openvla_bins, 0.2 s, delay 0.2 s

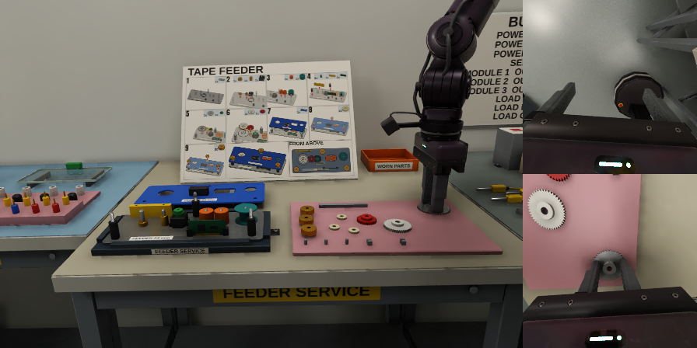R 316 51 721, 4 95 31, 2 -31 95, 32. L -423 73 307, 4 95 31, 65 -26 71, 110. Base. Camera 307, -4 -95 -31

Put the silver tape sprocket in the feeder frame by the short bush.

128 127 128 128 128 128 74 128 128 128 128 128 128 255 128 128 128
